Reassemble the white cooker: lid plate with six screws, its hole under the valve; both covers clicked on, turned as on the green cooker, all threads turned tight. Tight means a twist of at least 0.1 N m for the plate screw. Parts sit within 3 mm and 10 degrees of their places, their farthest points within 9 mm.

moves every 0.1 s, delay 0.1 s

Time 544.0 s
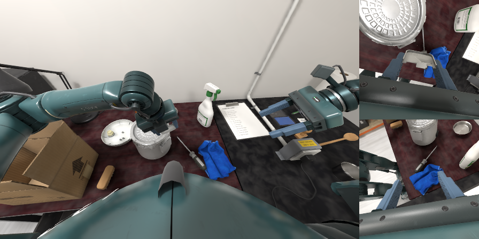C547 R562568312430571510514500599074e630530238 L485586320518595526591474532059e402550304 E498547

L501505499491485503500
L500505498492485502500
L500505498492484502500
L501505498491484503500e511498505
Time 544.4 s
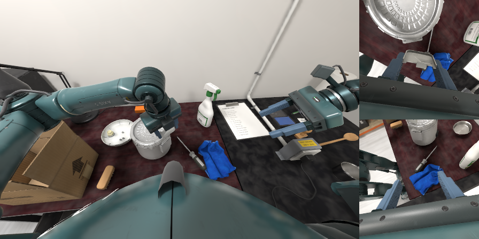C547 R562568312430571510514500599074e630530238 L486588320508598516582484555059e407550307 E498547

Re500504500 L501505499491484503500e509492505
L501505499492484502500e506490504
L501506498492485502500e506495503
L503515499494490502500
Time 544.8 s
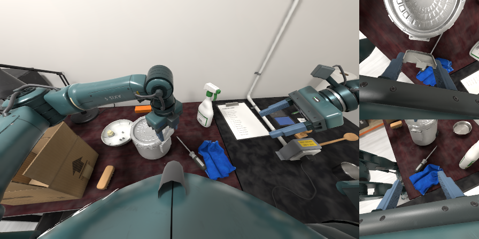C547 R562569312430571510514500599074e630531238 L486591319502600504566496575059e411548309 E498547

R500501500 L505527500497495501500
L503535501
L501535500
L500522500
